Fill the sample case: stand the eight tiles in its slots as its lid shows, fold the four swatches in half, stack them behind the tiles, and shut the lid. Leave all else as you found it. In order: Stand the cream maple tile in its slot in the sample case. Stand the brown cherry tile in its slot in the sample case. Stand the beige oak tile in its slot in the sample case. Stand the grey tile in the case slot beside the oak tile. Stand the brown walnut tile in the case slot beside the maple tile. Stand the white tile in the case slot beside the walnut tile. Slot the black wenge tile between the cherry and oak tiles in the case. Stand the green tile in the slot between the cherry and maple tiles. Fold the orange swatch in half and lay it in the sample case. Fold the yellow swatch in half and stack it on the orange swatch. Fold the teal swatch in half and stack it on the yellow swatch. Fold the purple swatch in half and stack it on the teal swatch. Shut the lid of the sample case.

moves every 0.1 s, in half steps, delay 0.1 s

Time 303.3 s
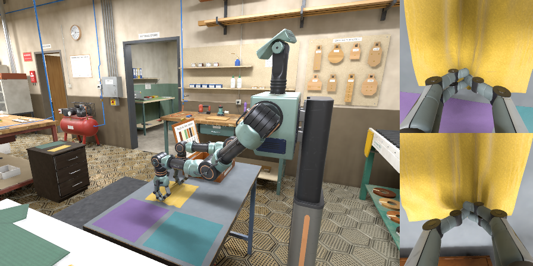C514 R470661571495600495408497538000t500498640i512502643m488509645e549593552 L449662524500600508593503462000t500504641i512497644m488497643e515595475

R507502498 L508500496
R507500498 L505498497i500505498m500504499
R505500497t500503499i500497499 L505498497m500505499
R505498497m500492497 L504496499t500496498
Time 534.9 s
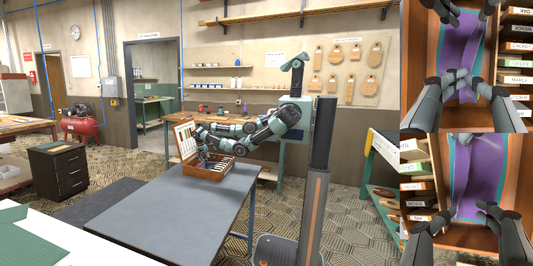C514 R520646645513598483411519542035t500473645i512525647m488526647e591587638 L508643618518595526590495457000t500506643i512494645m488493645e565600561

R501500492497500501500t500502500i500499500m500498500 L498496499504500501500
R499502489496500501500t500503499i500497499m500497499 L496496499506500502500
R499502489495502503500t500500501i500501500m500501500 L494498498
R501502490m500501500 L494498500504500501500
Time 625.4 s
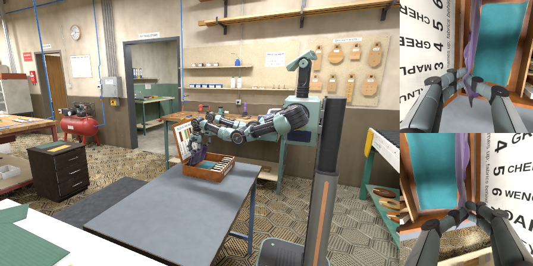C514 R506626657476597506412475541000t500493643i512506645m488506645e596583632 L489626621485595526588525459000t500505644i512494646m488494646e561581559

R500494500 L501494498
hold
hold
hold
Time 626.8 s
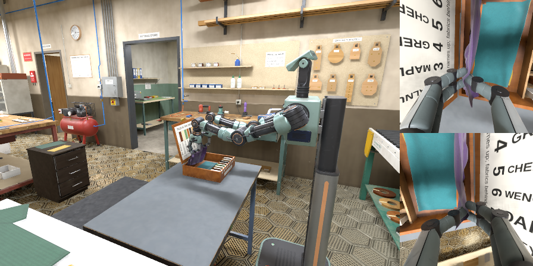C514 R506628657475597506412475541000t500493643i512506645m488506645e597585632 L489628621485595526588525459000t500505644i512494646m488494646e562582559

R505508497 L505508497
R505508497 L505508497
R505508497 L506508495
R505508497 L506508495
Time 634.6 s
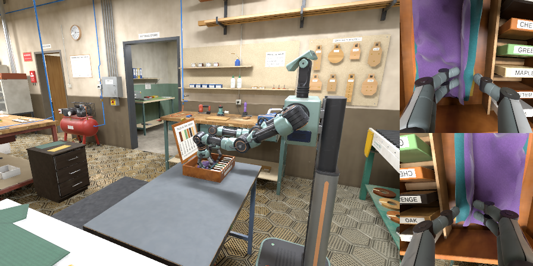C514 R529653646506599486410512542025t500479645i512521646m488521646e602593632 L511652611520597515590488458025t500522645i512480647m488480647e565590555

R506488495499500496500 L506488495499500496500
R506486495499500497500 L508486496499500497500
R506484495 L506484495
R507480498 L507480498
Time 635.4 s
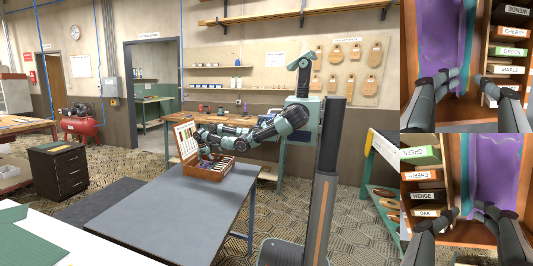C514 R530645646507599485410512542025t500479645i512521646m488521646e602594631 L513645610520597515590488458025t500522645i512480647m488480647e566592555

R502464501503500505500 L501464498
R502474501 L502476501501500503500
L502488501
hold
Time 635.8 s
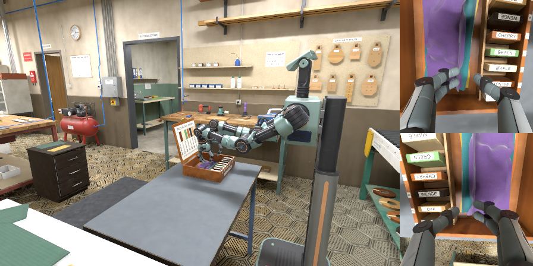C514 R530640646505599487410510542025t500479645i512521646m488521646e602594630 L512641610518597516590490458025t500522645i512480647m488480647e567592556

hold
R485502495494502506500 L489502507503500503500
R467506492489502515500 L480504517508500507500
R458508493488502519500 L474506521510500509500
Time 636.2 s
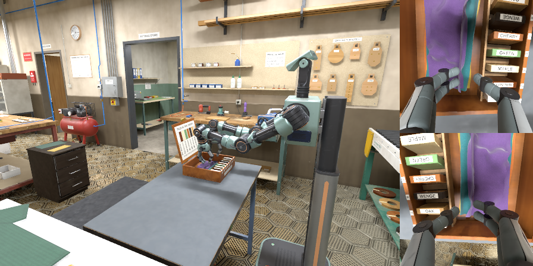C514 R526641645500599483410508542025t500479645i512521646m488521646e602593631 L510641612517597519590493458025t500522645i512480647m488480647e566591556

R458510493488502519500 L475508519510500509500
R464512495490502518500 L474510517510500509500
R466514500493500517500 L474516515510500509500
R473516504498500512500 L477518512508500509500
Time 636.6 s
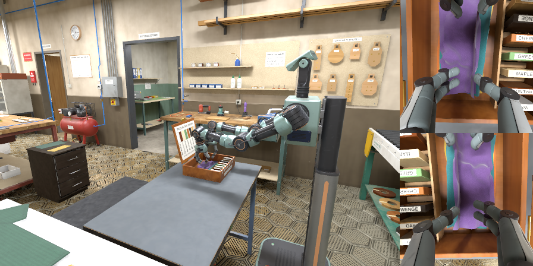C514 R518644644488596476410500543025t500479645i512521646m488521646e601591634 L504644616511596525590501457025t500522645i512480647m488480647e564588556

R479520508501500509500 L481520508504500508500
R488520505504500508500 L488520505502500507500
R497520503 L495518503503500505500
R505516497501500503500 L507516498
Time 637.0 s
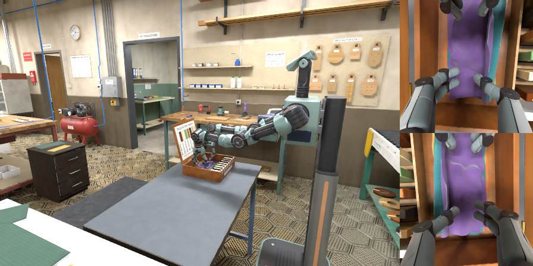C514 R514649646484596477410495542025t500479645i512521646m488521646e600589635 L501649618507596527590506457025t500522645i512480647m488480647e562586556

R509510497 L510510495
R513506494 L513508494500500500500
R513504494499500497500 L513504494
R513504494 L514504494499500497500
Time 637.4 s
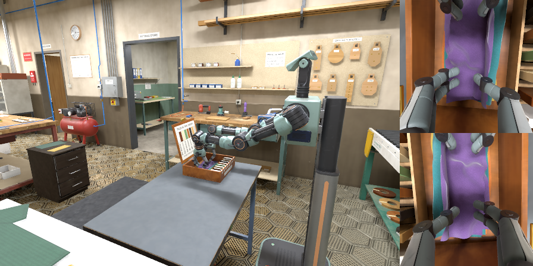C514 R515651645484596477410495543025t500479645i512521646m488521646e601591634 L502651617507596527590506457025t500522645i512480647m488480647e564589555

R514502494499500497500 L514502494497500495500
R514504494499500497500 L513500494
R513500494499500497500 L513500494499500497500
R513502494499500496500 L513502494499500497500
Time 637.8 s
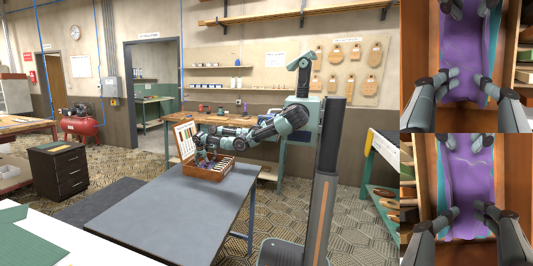C514 R518652644486596476410497543025t500479645i512521646m488521646e602593634 L504652616509596526590503457025t500522645i512480647m488480647e565590555

R513502494497500495500 L513502492499500496500
R513500494 L513502492497500495500
R514500494499500497500 L513500494
R513502494499500496500 L512500495499500497500
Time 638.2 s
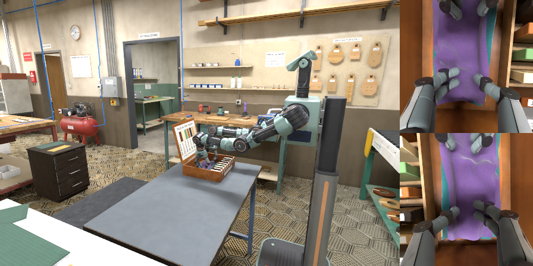C514 R520653643489596475410500543025t500479645i512521646m488521646e603594633 L506653615512596525590500457025t500522645i512480647m488480647e565591555

R512502495497500495500 L514502494499500496500
R510502495 L511502493499500496500
R509502497499500497500 L510502495499500497500
hold
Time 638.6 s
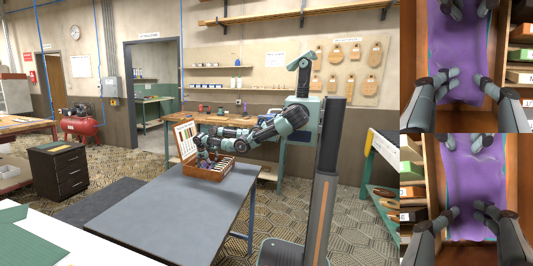C514 R521654642491596473410503543025t500479645i512521646m488521646e603594633 L508654614514596524590497457025t500522645i512480647m488480647e566592554

L505498497498500499500
hold
hold
R503492499 L503492499
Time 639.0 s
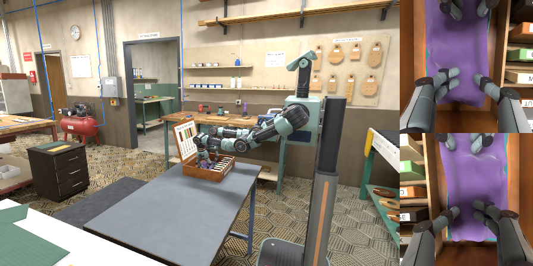C514 R522654642491596473410504543025t500479645i512521646m488521646e603594633 L509654614515596523590497457025t500522645i512480647m488480647e566592554

R503486499 L503486499
R504482499 L503482499
R504480499 L503480497
R504476499 L501474496
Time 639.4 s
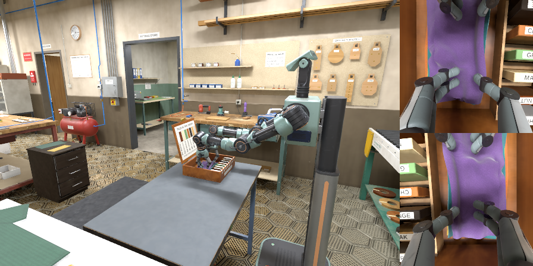C514 R522651642491596473410504543025t500479645i512521646m488521646e603594633 L509651614514596523590497457025t500522645i512480647m488480647e566592555

R504470501 L502470494
R505466504 L502466494
R505462506t500495500i500505500m500504500 L501464490502500501500t500504500i500496500m500496500
R505458510503500505500t500489500i500510500m500510500 L501460484503500505500t500512500i500488500m500487500
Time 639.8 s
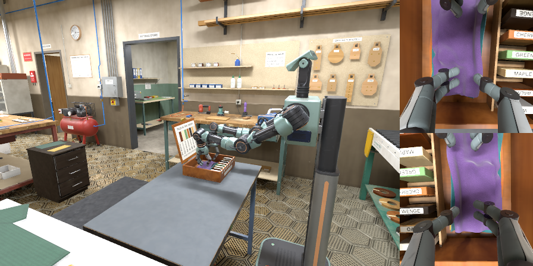C514 R522645643491596473410504543026t500478645i512521646m488521646e603594633 L508645613514596524590497457026t500522646i512479647m488479647e566592554

R507452517505500510500 L500456475504500508500t500512500i500488500
R509446526508500515500 L501450463505500512500
R509442532509500518500i500503500 L499448451505500516500
R509440538510500520500 L501448446507500519500
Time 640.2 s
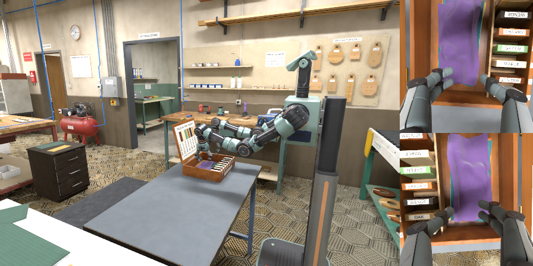C514 R523634648482596478410493543045t500468645i512530647m488530646e606598634 L508635606506596527590506458049t500534646i512468647m488467647e571600551

R510440541512500523500 L500446441507500519500
R509438545513500525500 L499446439508500521500
R509440545511500525500 L498450441508500521500
R508440547512500523500 L499454439506500521500
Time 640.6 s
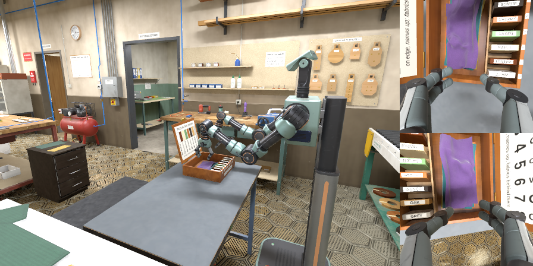C514 R524622658466593486413474541046t500468645i512531647m488531646e610602637 L507625594491594532588522459050t500534646i512467647m488467647e575607544

R510442549512500523500 L498458434504500520500
R509444551512500523500 L500464435504498520500
R508444553510500522500 L500468433503498522500
R510442554512500523500 L501468431505498523500
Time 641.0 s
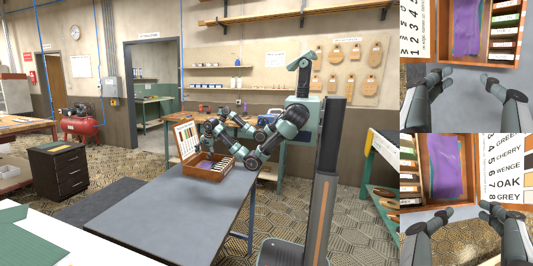C514 R525610669451587493418457539046t500468645i512531647m488531646e614603644 L506617581477591535584537461050t500534646i512467647m488467647e577613534

R510442554512500523500 L498468432505498523500
R510444554512500523500 L499468430503496522500
R509446551510500520500 L498470434503496522500
R507466532506500513500 L500482460
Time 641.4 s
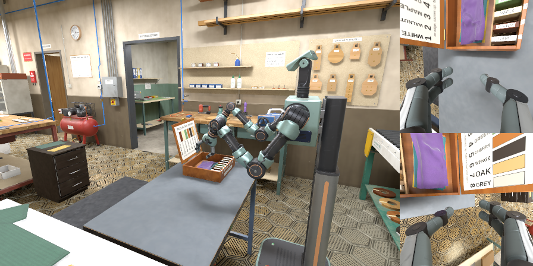C514 R526599680439579500426442535046t500468645i512531647m488531646e619602653 L505610567462584537578551464050t500534646i512467647m488467647e577617518

L501492484501500504500
hold
hold
hold
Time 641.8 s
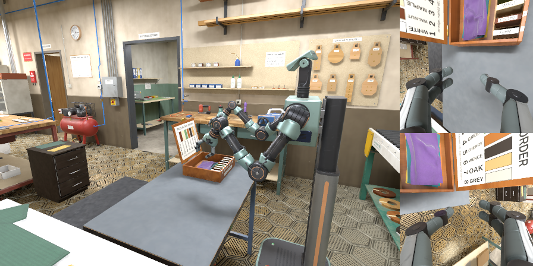C514 R526598682437578501427440534046t500468645i512531647m488531646e620602655 L505610565460584538577553464050t500534646i512467647m488467647e577617515

B500501500
B502509500
B506524500
B509540499
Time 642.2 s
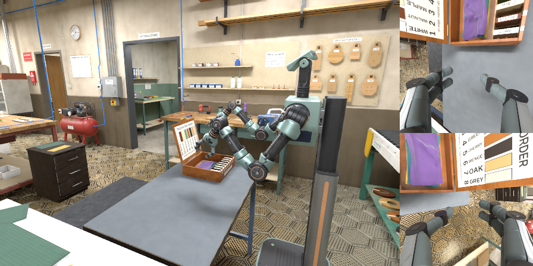C514 R525598680436577500428440534046t500468645i512531647m488531646e617602651 L504609563460584537576553464050t500534646i512467647m488467647e575617512

B511548499
B511548500
B509539500
R508498507 B505522500
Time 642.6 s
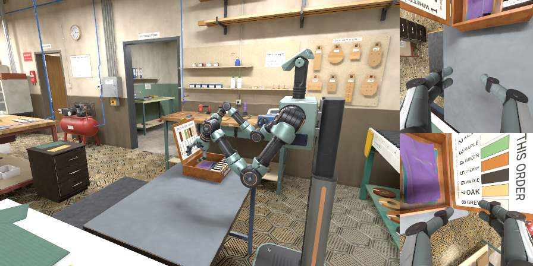C514 R511597662437578501427440534046t500468645i512531647m488531646e606602636 L490610546461584538577553464050t500534646i512467647m488467647e563617497

hold
hold
hold
hold
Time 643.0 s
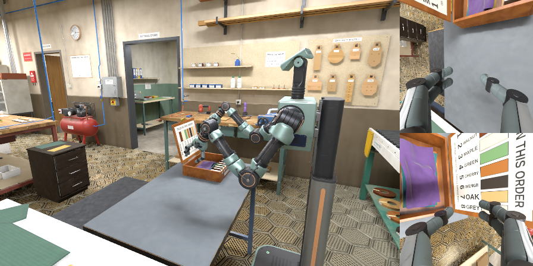C514 R513598663437577501428440534046t500468645i512531647m488531646e605602635 L491609547460584537577553463050t500534646i512467647m488467647e562617496

R495496490500500500500
hold
hold
hold
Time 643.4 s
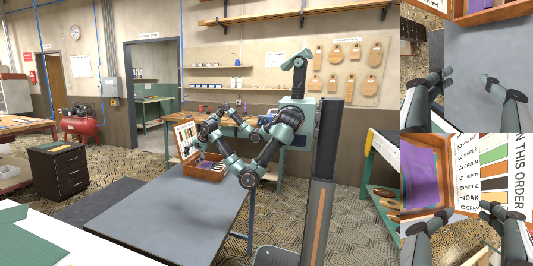C514 R511597662437577501427440534046t500468645i512531647m488531646e605602635 L489610546460584538577553464050t500534646i512467647m488467647e562617496

R504498501
hold
R501496498 L501498498
R503486499e498488499 L501488498e499488502
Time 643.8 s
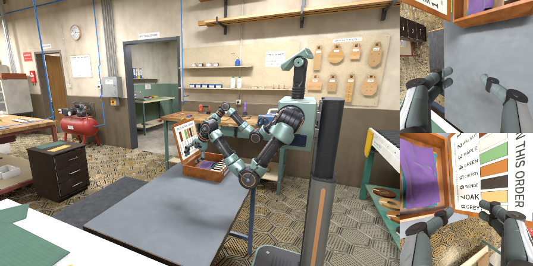C514 R511597662437577501427440534046t500468645i512531647m488531646e605602635 L490610546460584538577553464050t500534646i512467647m488467647e562617496

R503470499e498472499 L503470499e499472502
R503454499e498458499 L503454499e497458501
R503444499e495450503 L503444499e492452504
R503446499e496452501 L503446499e494452505
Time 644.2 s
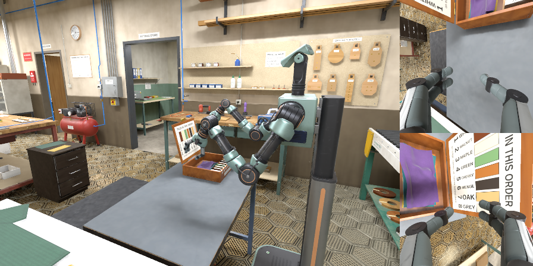C514 R512589662437577501428440534046t500468645i512531647m488531646e604594635 L490602546460584538577553464050t500534646i512467647m488467647e561609496

R503452499e497454501 L503452499e497454503
R503456499e498456499 L503456499e499456502
R503460499e500458500 L503458499e500458500
R503470499e503462497 L503468499e507462498
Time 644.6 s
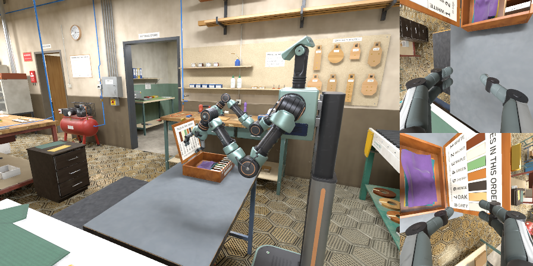C514 R511580662437577501428440534046t500468645i512531647m488531646e604585635 L490592546460584538577553464050t500534646i512467647m488467647e561600496

hold
R503496499
hold
hold
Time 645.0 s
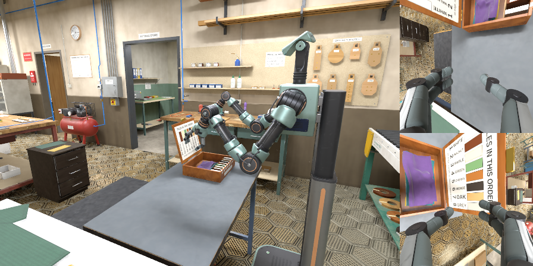C514 R512578662437577501427440534046t500468645i512531647m488531646e605583635 L490591546460584538577553464050t500534646i512467647m488467647e562598496

hold
R477480486
R452466474
R435458467 L501498498
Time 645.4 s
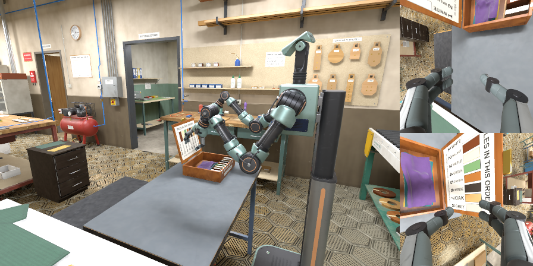C514 R507575660437577501428440534046t500468645i512531647m488531646e600580633 L490590546460584537577553464050t500534646i512467647m488467647e562598496

R435460467
R436460469
R440460472501500503500
R442468477
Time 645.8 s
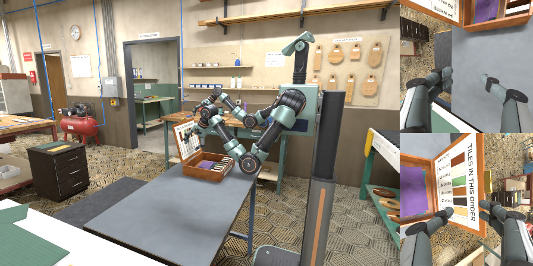C514 R493568654437577501427440534046t500468645i512531647m488531646e588570627 L490591546460584538577553464050t500534646i512467647m488467647e562598496

R447480483
R451496489
R453506496
R454510500
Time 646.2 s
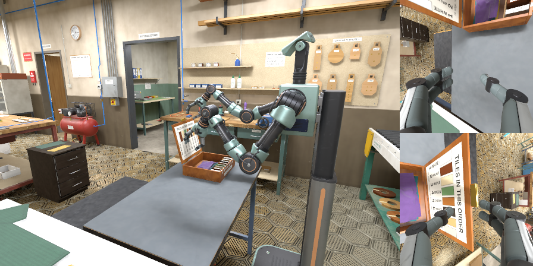C514 R481567651436577501428440534046t500468645i512531647m488531646e583561624 L490591546460584538577553464050t500534646i512467647m488467647e562598496

R453510502
R458512499
R465514499
R477518499
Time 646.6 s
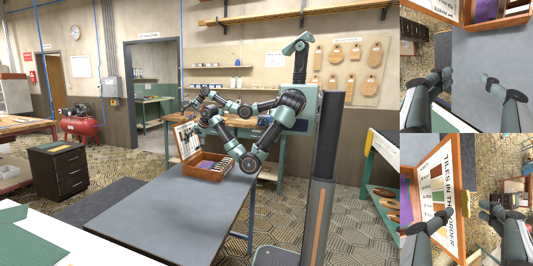C514 R472570651436577501428440534046t500468645i512531647m488531646e579553624 L490591546460584538577553464050t500534646i512467647m488467647e562598496

R490520497
R501522496
R508522496
R507514498
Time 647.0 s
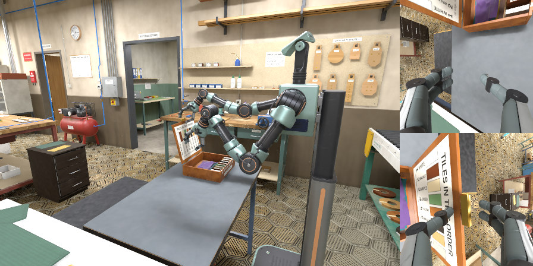C514 R471574651436577501428440534046t500468645i512531647m488531646e579554624 L490591546460584538577553464050t500534646i512467647m488467647e562598496

hold
hold
hold
R508506501
R510516501
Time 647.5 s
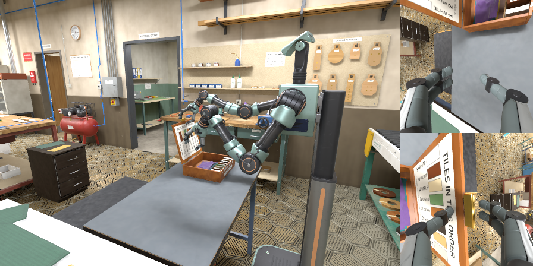C514 R471576651436577501428440534046t500468645i512531647m488531646e580555624 L490591546460584538577553464050t500534646i512467647m488467647e562598496

R511522499
R509518499
R509510497t500504500i500497500m500497500
R512498495499500497500t500503500
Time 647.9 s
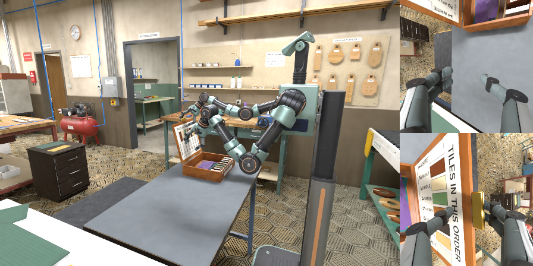C514 R472580651436577501428440534045t500468645i512530647m488530646e581559623 L490591546460584538577553464050t500534646i512467647m488467647e562598496

R514490494i500498500m500498500
R514488494497498497500t500506499i500495499m500496499
R518488491t500508498i500493498m500494499
R522484490496498499500t500505499i500494499m500496500
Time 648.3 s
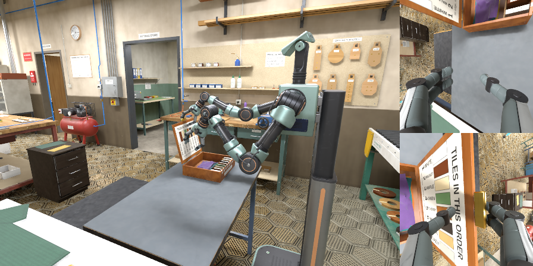C514 R474578650438578499426442535035t500475645i512527646m488526646e581560623 L490591546460584538577553464050t500534646i512467647m488467647e562598496

R525484489496498499500t500504499i500495499m500496500
R524484491494498498500t500499500i500498500m500499500
R524486491495498496500t500501499i500496499m500499499
R524488491495498496500t500499500i500498499m500501500
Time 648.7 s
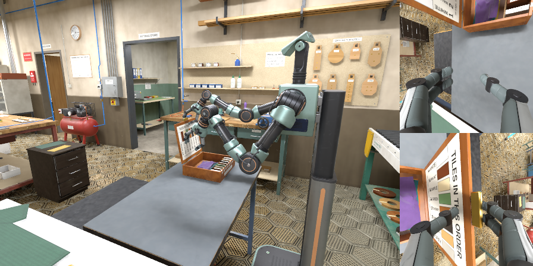C514 R479576648439579496425444536030t500477644i512526646m488523646e582562623 L490591546460584538577553464050t500534646i512467647m488467647e562598496

R524488491497498497500t500501500i500496499m500499500
R524490491497498497500t500499500i500498499m500501500
R525490489496498499500t500501500i500496499m500499500
R525490489496498499500t500502500
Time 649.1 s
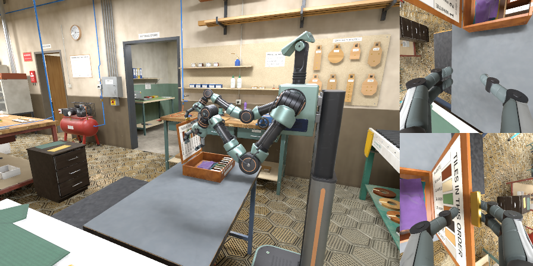C514 R483575646441581493423447536030t500477644i512526646m488523645e583564623 L490591546460584538577553464050t500534646i512467647m488467647e562598496

R524492491496498499500t500505500i500493499m500496500
R524492491495498496500i500492499
R522494490t500504499m500495499
R524494491496498499500t500504499i500492498m500495499
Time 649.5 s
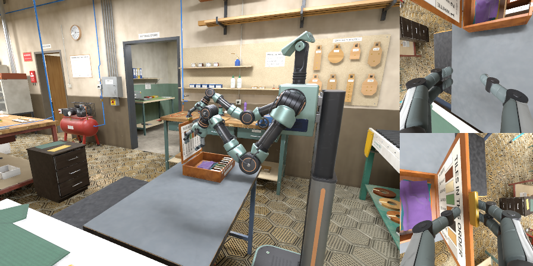C514 R487574644443581490422449537022t500482643i512522646m488519645e584565623 L490591546460584538577553464050t500534646i512467647m488467647e562598496

R524496491496498499500t500504499i500493498
R524496491496498499500t500503500m500497500
R524496491497498497500t500503500i500494499m500497500
R524496491497498497500i500494499m500497500
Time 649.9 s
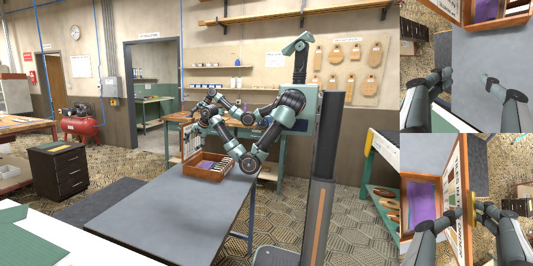C514 R491573642444582488421451537014t500486643i512519646m488516645e586568623 L490591546460584538577553464050t500534646i512467647m488467647e562598496

R526496490494498498500t500494503i500501501m500504502
R529498488494498498500
R529498488i500502501m500504501
R530498486496498499500
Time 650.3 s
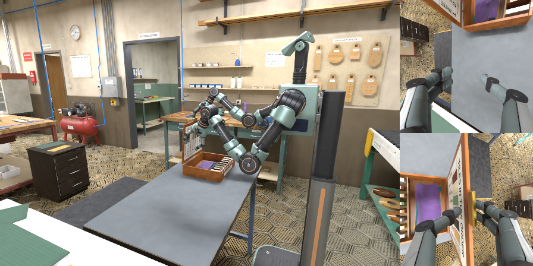C514 R496573640445582485420453538023t500481645i512522647m488519647e588571623 L490591546460584538577553464050t500534646i512467647m488467647e562598496

R531498487496498501500
R531498487i500497499
R534502486497498503500i500496499
R535502484497498503500
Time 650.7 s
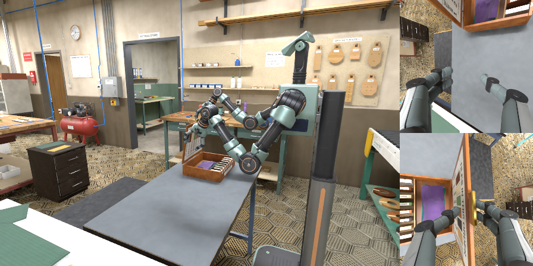C514 R501574637444581482420453538024t500480646i512522648m488520647e591576622 L490591546460584538577553464050t500534646i512467647m488467647e562598496

R536506484497498503500i500495499m500499500
R536506484497498503500i500495498
R536506484497498503500
R536506484497498503500
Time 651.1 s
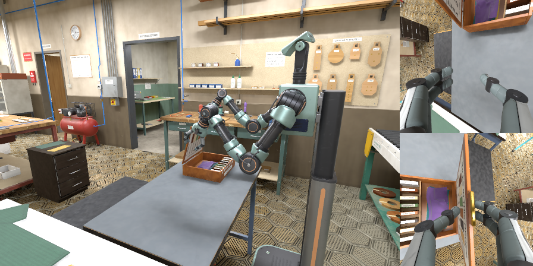C514 R508575634443579480421452538023t500480646i512520647m488520647e596582621 L490591546460584538577553464050t500534646i512467647m488467647e562598496

R535508484
R534512486499498504500i500496499
R534512486498496506500
R534514486500496506500
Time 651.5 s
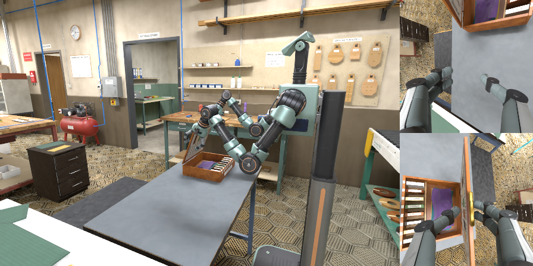C514 R515578631441577478422451537022t500480646i512519646m488519647e601587620 L490591546460584538577553464050t500534646i512467647m488467647e562598496

R529514488500498506500i500497499
R525512489500498506500
hold
R507502498i500498499
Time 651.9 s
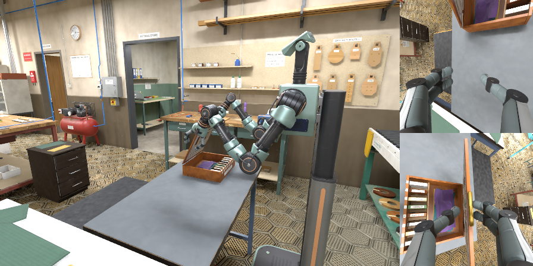C514 R519580629438575477423447536022t500480646i512518646m488519647e607592618 L490591546460584538577553464050t500534646i512467647m488467647e562598496

hold
R503498499i500499500
R504498499
R510502495499500502500
R519510492501500504500i500499500
R526516490500498506500i500499500
